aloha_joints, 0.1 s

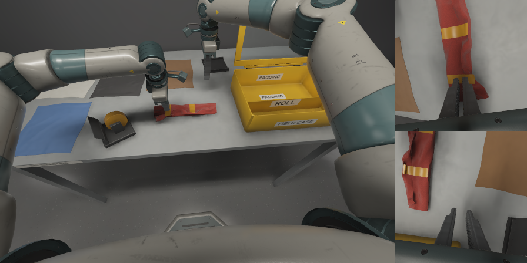R joints 99 14 -107 59 -75 83 -47, 760 -112 948, -1 0 -100, 100 -1 -1, 22. L joints 88 27 -92 108 -107 86 -9, 618 81 901, 23 0 -97, -97 0 -23, 8. Torso joints 671. Base. Head -6 54. Camera 129 -7 1386, 58 -6 -82, -10 -100 0
[1.532, 0.477, -1.605, 1.884, -1.859, 1.496, -0.149, 0.06, 1.733, 0.253, -1.860, 1.038, -1.306, 1.444, -0.815, 0.18, 0.671, 0.000, 0.000, 0.000, -0.099, 0.949]

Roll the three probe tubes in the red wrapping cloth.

[1.516, 0.439, -1.588, 1.708, -1.720, 1.506, -0.296, 0.07, 1.733, 0.255, -1.862, 1.046, -1.312, 1.436, -0.810, 0.18, 0.671, 0.000, 0.000, 0.000, -0.099, 0.949]
